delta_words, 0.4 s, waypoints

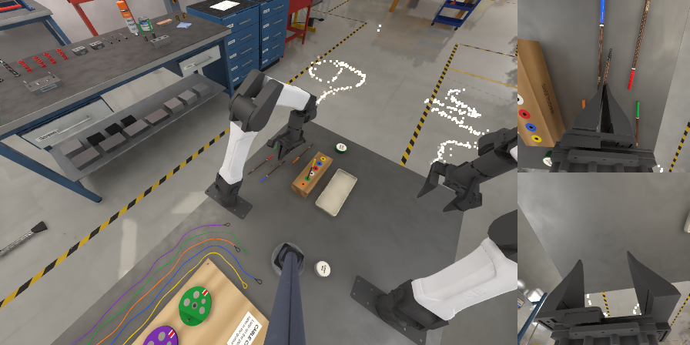R 560 517 220, -5 100 0, -80 -4 60, 75. L 92 592 459, -8 97 -21, -58 13 80, 5. Camera 632, 0 84 54, 100 0 0

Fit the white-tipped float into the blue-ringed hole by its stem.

R right 0 L right 46 up 24 near 5 tipaway 4 cw 14 tipright 19 close 5
